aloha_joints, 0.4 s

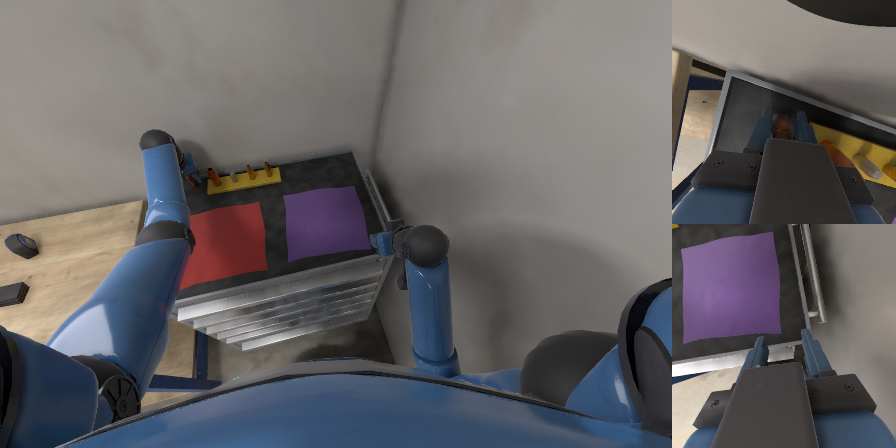R joints -11 -7 145 0 -103 0, 433 -144 1069, 56 11 -82, 19 -98 0, 49. L joints 20 50 47 0 -76 1, 734 459 992, 32 12 -94, 36 -93 0, 33. Torso joints 744. Base. Camera 100 -3 1657, 54 -3 -84, -5 -100 0
[0.356, 0.871, 0.814, -0.003, -1.333, 0.009, 0.35, -0.199, -0.124, 2.524, 0.000, -1.798, 0.006, 0.52, 0.744, 0.000, 0.000, 0.000]

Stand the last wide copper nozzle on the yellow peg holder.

[0.356, 0.868, 0.821, -0.003, -1.338, 0.009, 0.00, -0.199, -0.124, 2.525, 0.001, -1.798, 0.005, 0.52, 0.744, 0.000, 0.000, 0.000]
